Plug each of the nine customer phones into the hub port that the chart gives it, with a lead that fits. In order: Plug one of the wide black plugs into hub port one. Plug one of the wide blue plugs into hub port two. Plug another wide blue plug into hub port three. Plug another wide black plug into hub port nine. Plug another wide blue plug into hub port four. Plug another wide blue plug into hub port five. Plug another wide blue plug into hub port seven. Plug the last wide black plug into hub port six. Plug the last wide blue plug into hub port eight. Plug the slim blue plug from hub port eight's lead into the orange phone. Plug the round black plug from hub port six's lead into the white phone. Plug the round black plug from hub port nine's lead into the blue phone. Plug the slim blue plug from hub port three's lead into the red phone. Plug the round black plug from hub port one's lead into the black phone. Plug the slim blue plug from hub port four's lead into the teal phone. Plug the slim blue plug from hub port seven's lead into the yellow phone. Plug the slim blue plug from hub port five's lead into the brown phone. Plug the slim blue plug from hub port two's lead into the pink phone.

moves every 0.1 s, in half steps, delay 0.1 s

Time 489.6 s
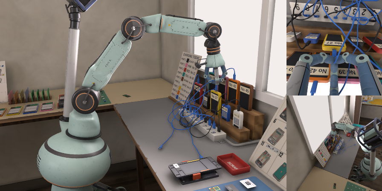C517 R585585555515599505516492598000t500492632i507505632m494503631e489517546

Rm505497497
Rm506497497
hold
R500510500
R500514500
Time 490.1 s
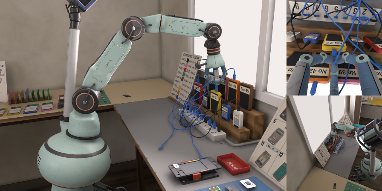C517 R585585555515599505516492598000t500493632i507505632m494503630e489517546

R500520500
R500522500
R503524501
R503520501
hold
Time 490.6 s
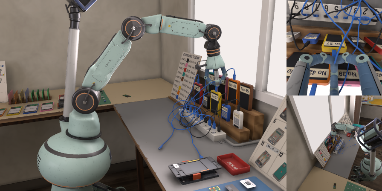C517 R585587555516599505516492598000t500493631i507505632m494503630e489517546

hold
R500508500
R498500501
R501500502t500502499i496497497m502499499
Rt500496500i502501499m496502501
Rt500492500i507503500m492505502
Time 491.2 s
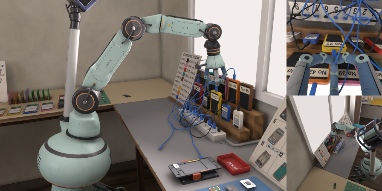C517 R585586555515599505516493598000t500492632i507504632m494503631e489517546

R500502500t500491501i508504501m492505503
Rm494504502
Rt500498501i502502501
Rm499501500
hold
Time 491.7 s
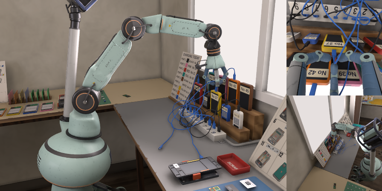C517 R585586555515599505516493598018t500483633i514509633m485508633e489517546

hold
R498484501
R496466500
R481450494500504500500
R465442489500512500500
R444450485500522500500
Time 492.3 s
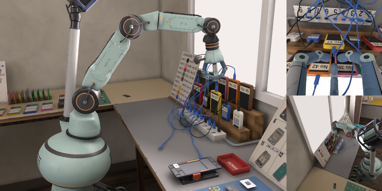C517 R582578554515599505518492598017t500483633i514509633m485508633e487515546

R431468481500530500500
R430482479500534500500
R432492480500536500500
R438498481500536500500
R440498482500538500500
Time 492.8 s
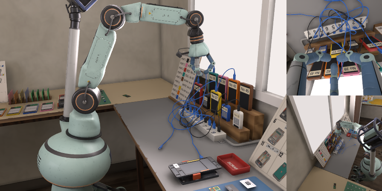C517 R564572549517599500547491588017t500483633i514509633m485508633e468505545

R444500485498538501500
R444502485497538499500
R447506481499538498500
R453512475500536500500
R461522469498536501500
